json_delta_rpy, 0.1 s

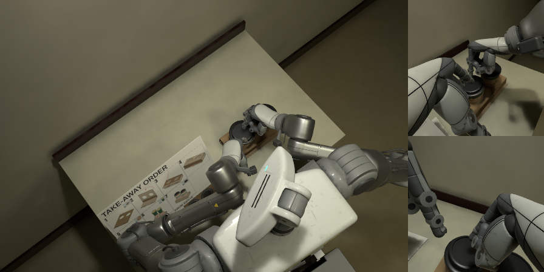R 430 -201 175, 20 42 -88, 96 7 26, 0, tips 23 48 87, 19 51 134, 6 47 80, -10 43 72. L 324 -134 223, -21 -39 -90, -90 43 2, 68, tips 9 6 134, 16 -109 135, 7 -47 80, -11 -43 71. Base. Camera -34 228 1785, 30 -17 -94, -54 -84 -2

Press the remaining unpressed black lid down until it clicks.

{"left": {"position": {"x": 0.6, "y": -0.1, "z": 0.3}}}
